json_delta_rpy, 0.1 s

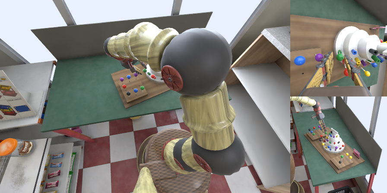R 555 149 134, 26 -46 -85, 25 -82 52, 34. Camera 39 187 721, 47 -5 -88, -11 -99 0

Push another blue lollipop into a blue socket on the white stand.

{"arm": {"position": {"x": -1.5, "y": 11.4, "z": 2.4}, "rotation": {"roll": 3.1, "pitch": 1.3, "yaw": 0.1}}}
